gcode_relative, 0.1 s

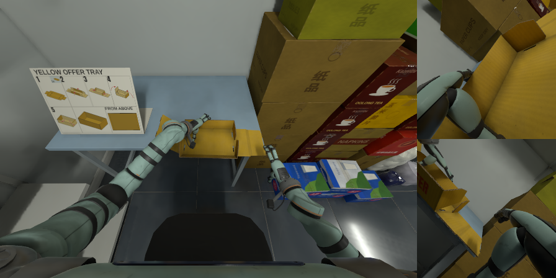R 368 -237 845, 60 10 -79, 78 12 61, 81, tips 12 -31 89, 18 110 90, 4 110 91. L 563 34 821, 27 -21 -94, -76 56 -34, 81, tips 13 31 89, 18 -110 90, 3 -111 91. Base. Head 0 49. Camera 124 -1 1371, 57 0 -82, 0 -100 0

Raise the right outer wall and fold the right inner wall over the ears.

T1 G91 G1 X-3.7 Y-1.3 Z-21.7 A0.0 B-0.1 C0.2 S80.6
